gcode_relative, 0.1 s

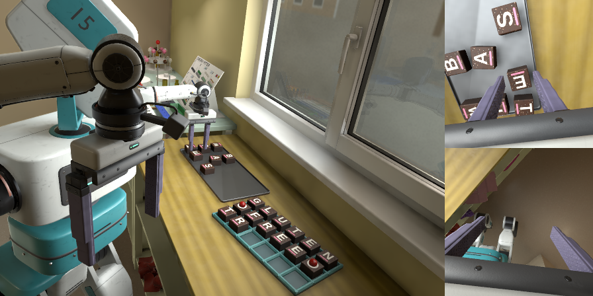R 401 -182 370, 0 0 -100, 0 -100 0, 128. L -8 698 72, 1 0 -100, -60 -80 0, 56. Base. Camera 717 -503 726, -41 81 -42, 87 49 10

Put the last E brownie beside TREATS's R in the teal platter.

T2 G91 G1 X-2.7 Y2.8 Z-8.0 A-0.2 B-0.1 C2.0 S55.7
